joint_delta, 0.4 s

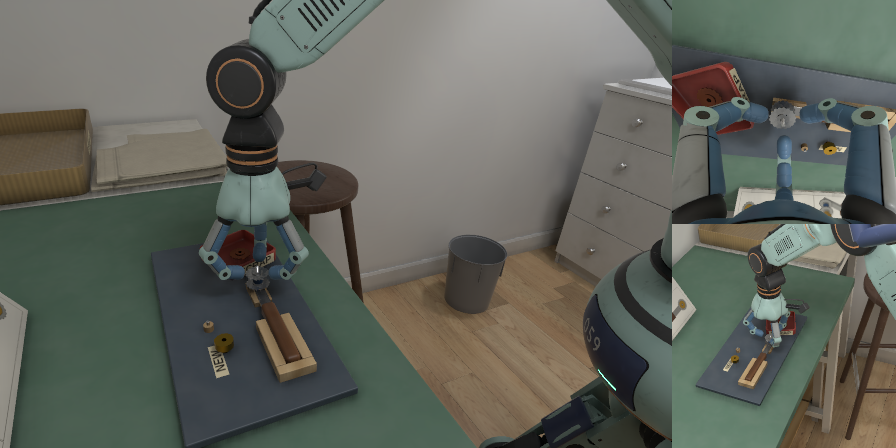R joints 1 36 88 1 47 -98, 542 -5 48, 0 1 -100, -11 99 1, 39, tips 0 -28 133, 24 14 132, -23 14 132. Torso joints 269. Base. Camera 426 492 396, 3 -88 -48, -100 -5 4

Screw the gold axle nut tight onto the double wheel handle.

R463490480493530541495t500502500i499499500m501499499
